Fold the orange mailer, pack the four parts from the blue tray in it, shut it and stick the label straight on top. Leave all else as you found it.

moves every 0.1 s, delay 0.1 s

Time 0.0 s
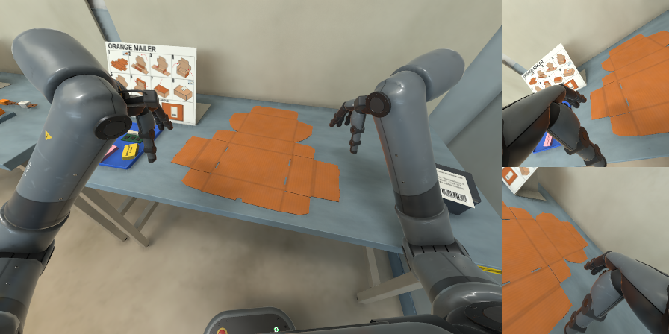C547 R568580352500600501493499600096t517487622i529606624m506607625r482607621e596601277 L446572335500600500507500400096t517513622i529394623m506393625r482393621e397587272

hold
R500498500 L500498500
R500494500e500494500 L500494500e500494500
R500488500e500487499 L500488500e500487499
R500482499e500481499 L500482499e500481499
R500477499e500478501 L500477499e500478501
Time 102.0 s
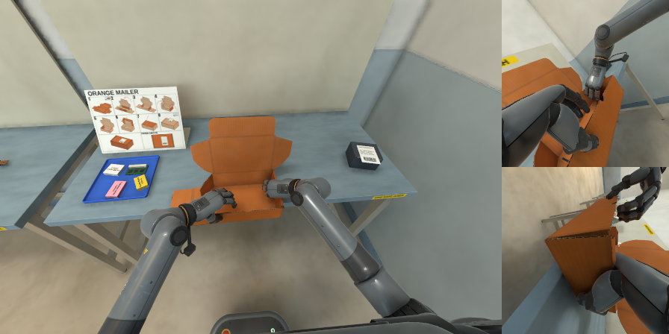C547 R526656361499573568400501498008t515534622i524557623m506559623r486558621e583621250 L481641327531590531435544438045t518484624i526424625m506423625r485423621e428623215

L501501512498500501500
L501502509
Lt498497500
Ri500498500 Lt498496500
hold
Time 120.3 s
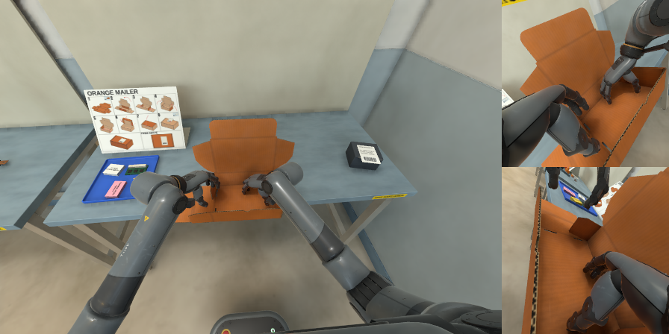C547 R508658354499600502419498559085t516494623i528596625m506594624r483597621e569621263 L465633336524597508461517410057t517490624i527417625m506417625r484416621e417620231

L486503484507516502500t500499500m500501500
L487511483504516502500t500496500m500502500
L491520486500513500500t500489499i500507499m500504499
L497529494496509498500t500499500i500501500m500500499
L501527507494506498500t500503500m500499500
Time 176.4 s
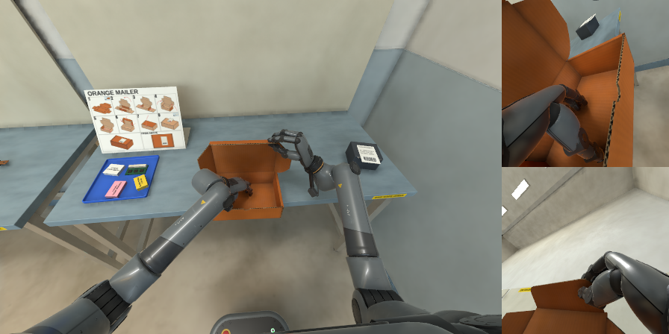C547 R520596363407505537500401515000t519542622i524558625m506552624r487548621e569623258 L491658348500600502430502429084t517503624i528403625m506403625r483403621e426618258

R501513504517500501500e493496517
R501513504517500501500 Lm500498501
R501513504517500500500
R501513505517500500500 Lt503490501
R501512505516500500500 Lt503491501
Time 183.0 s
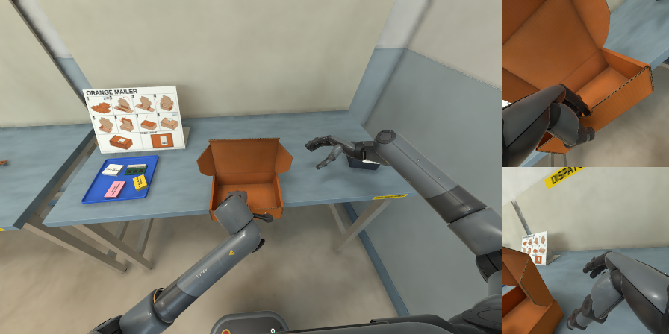C547 R563620374421562493482487597083t517497624i528596625m506597625r483596621e616586265 L494648327500600500505500400017t517470623i525435624m506437625r486436621e434624241

Lt500496500i500504500m500505500r500504500
Lt500496500i500504500m500505500r500504500
Lt500496500i500504500m500505500r500504500
Lt500496500i500505500m500505500r500504500
Lt500496500i500505500m500499500r500505500
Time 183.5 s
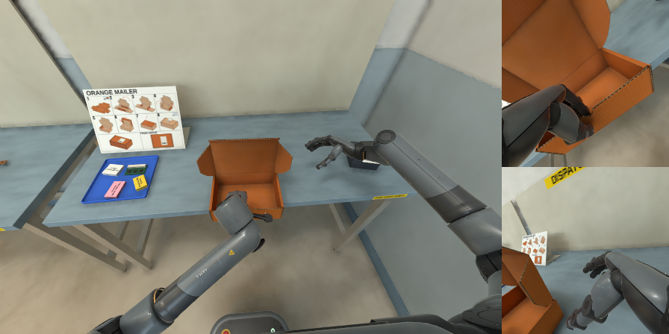C547 R563620374421562493482488597083t517497624i528596625m506597625r483596621e616586265 L494648327500600500505500400004t517464624i525442625m506445625r486442621e434624241

Lt500496500i500505500m500498500r500505500
Lt500499500i500502500m500502500r500505500
L500500500t501493497i500503498m500505498r500501500
Lt502485494i499507496m500507497r500503499
Lt502480492i499509496m500506497r500503499
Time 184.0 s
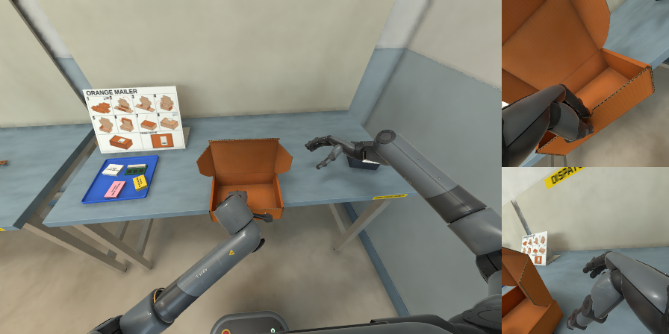C547 R563620374421562493482487597083t517497624i528596625m506597625r483596621e616586265 L494648327500600500505500400000t517462623i524446624m506446625r487446621e434624241

hold
Lt502482493r500503499
Lr500504498
hold
hold
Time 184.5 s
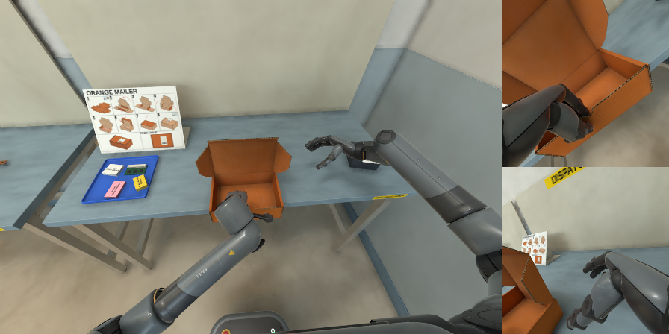C547 R563620374421562493482487597083t517497624i528596625m506597625r483596621e616586265 L494648327500600500505500400000t517461623i524446624m506446624r487447621e434624242

B503500500
B514500500
B528500500
B541500500
Lr500502499 B551500500
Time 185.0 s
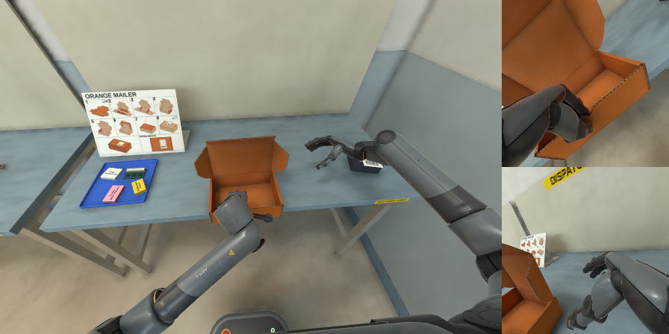C547 R563619374421562494482487597083t517497624i528596625m506597625r483596621e616587265 L494647328500600501505501400000t517461623i524446624m506447624r487448620e434624241

B557500500
B558500500
B555500500
B549500500
B539500500
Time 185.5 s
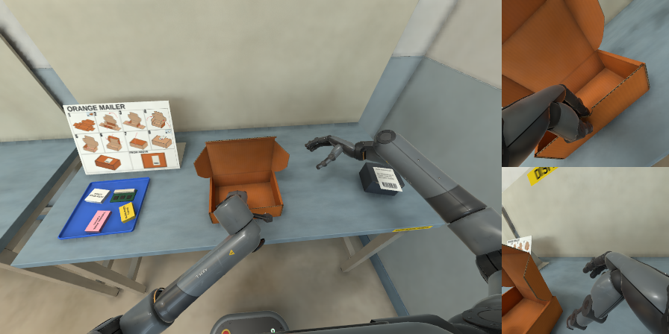C547 R563620373422562493482488598083t517497624i528596625m506597625r483596621e616586265 L494648327500600500505500400000t517461623i524446624m506447624r487448620e434624241

B526500500
B512500500
hold
hold
hold
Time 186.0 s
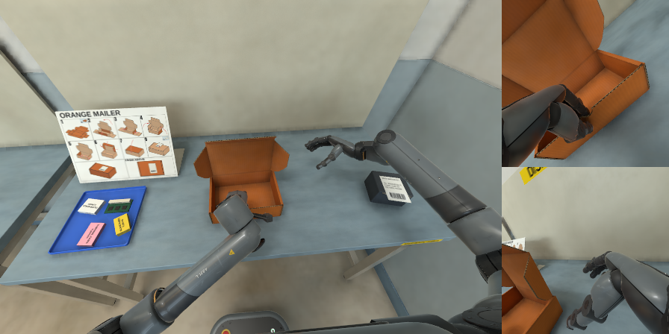C547 R563620374421562493481488597083t517497624i528596625m506597625r483596621e616586265 L494648327500600500505500400000t517461623i524446624m506447624r487448620e434624242

hold
hold
hold
hold
Lt502486495i499507497m500504499r500501499
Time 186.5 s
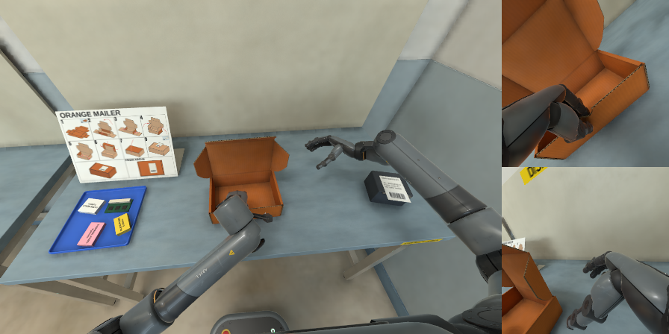C547 R563620374421562493482488597083t517497624i528596625m506597625r483596621e616586265 L494648327500600500505500400000t517461623i524446624m506447624r487448620e434624241

Lt501495498i500503499m500501499r500501500
Lt500501500i500499500m500499500r500499500
Lt500501500i500499500
Lt500501500i500498500m500498500r500498500
Lt500502500i500498500m500497500r500497500
Lt500503500i500497500m500496500r500496500
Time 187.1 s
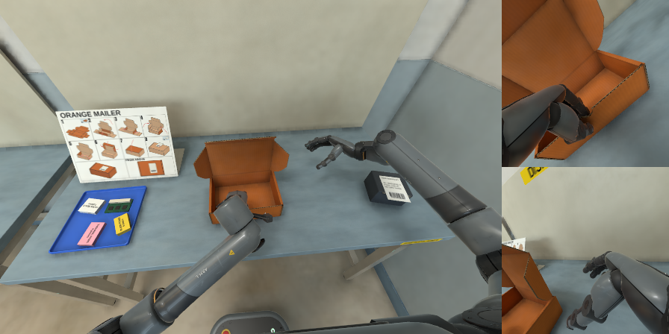C547 R563620374421562493482487597083t517497624i528596625m506597625r483596621e616586265 L494648327500600500505500400003t517463623i524444624m506445624r487446620e434624242

Lr500496500
Li500498500m500497500r500495500
Lt500501500i500498500
hold
L500498500t500501500m500499500
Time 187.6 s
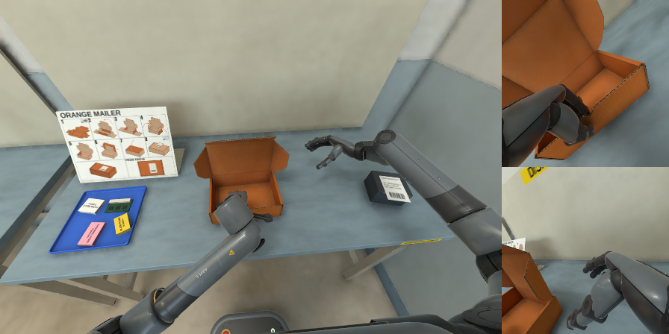C547 R563620374421562493482488597083t517497624i528596625m506597625r483596621e616586265 L494648327500600500505500400009t517466623i525441624m506440624r486440620e434624241

L500496500
L500487499
L499477498
L496469498
L492467498
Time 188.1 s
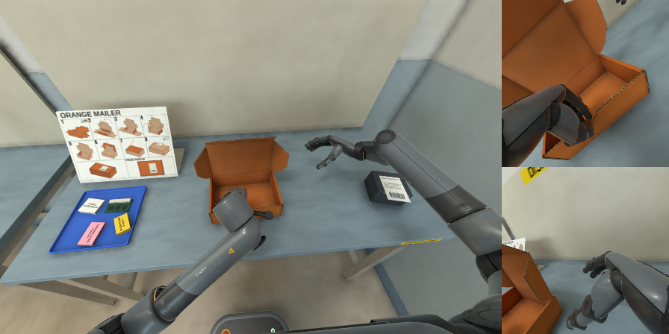C547 R563620374421562493482488597083t517497624i528596625m506597625r483596621e616586265 L494642327500600500505500400011t517467623i525440624m506440624r486440620e435624243

L494478499
L497492500
hold
L500500500
L498500500t500503500i500497500m500497500r500497501
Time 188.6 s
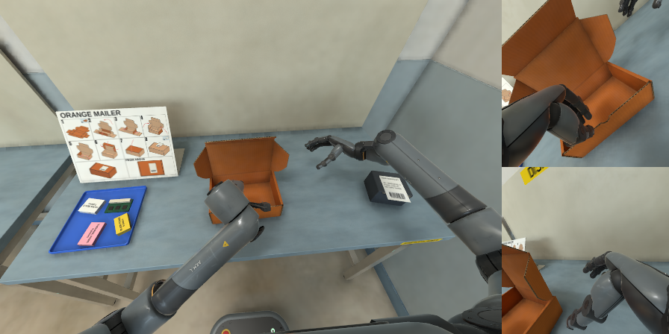C547 R563620374421562493482488597083t517497624i528596625m506597625r483596621e616586265 L492633326500600500505500400011t517467623i525440624m506440624r486440620e436624245

L482495501500501500500t500509500i501491500m500492500r499491501
L463489502500502500500t500514500i501486500m500487500r499491500
L451489504500502500500t500517500i502484500m500487500r499488500e472496489
L447494505500502500500t500518500i502483500m500485500r499484500e470494487
L448497505500502500500t500518500i502483500m500484500r498479500
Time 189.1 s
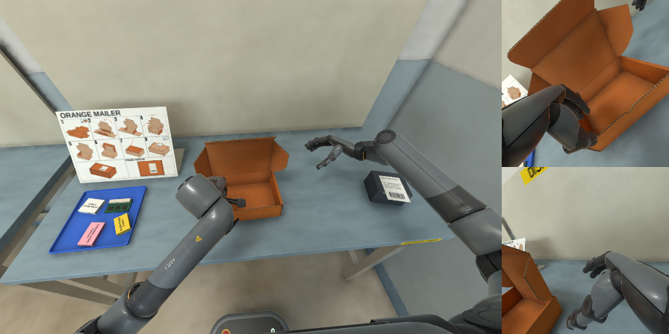C547 R563620374421562493482487597083t517497624i528596625m506597625r483596621e616586265 L472629328500600500502500400047t517485624i527421624m506423625r485424621e425622240

L448497504500502500500t500513500i501487500m500485500
L448498505500502500500
L448499505500502500500i500498500
L448500505r500499500
L448500505500501501500
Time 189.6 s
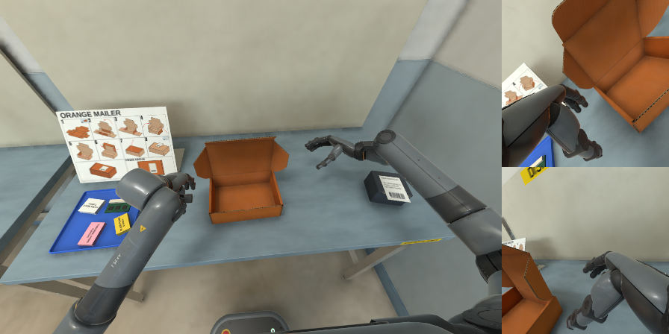C547 R563620374421561493482487597083t517497624i528596625m506597625r483596621e616586265 L447628330501600500499500400074t517498623i528408624m506408625r483409621e415619233

L448501506500502501500
L448501506500502500500
L447500505501502500500
L447500505501502500500
L448500505500502500500
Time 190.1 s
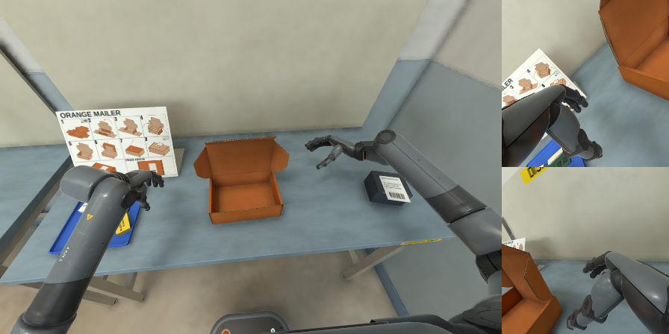C547 R563620374421562493482487597083t517497624i528596625m506597625r483596621e616586265 L418629333500600500495500400074t517499623i528408624m506408625r483408621e406614227

L448500505
L448500506500501501500
L448500506500502501500
L448501505500502500500
L448501505501502500500
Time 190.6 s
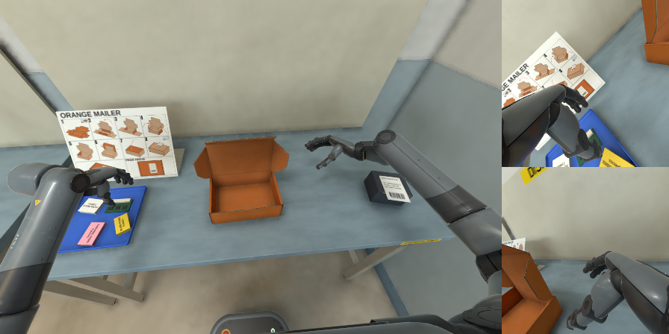C547 R563620374421562493482487597083t517497624i528596625m506597625r483596621e616586265 L389629336500600500491500400074t517499623i528408624m506408625r483408621e398608229

L448500505501502500500
L448500505
L448501506500501501500
L450504505500502501500
L460513504
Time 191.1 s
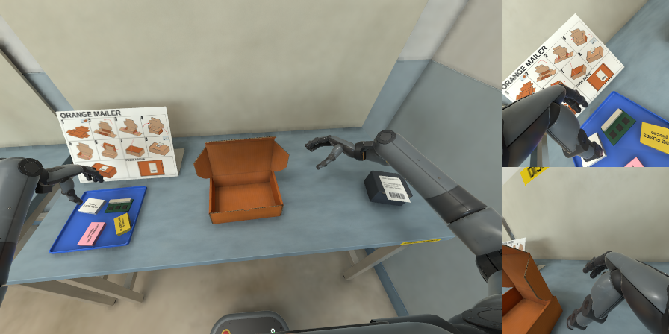C547 R563620374421562493482487597083t517497624i528596625m506597625r483596621e616586265 L361630339500600500487500401074t517499623i528408624m506408625r483408621e391600236

L473523503500501500500
L487529502
L496529500
L500519499
L501507500
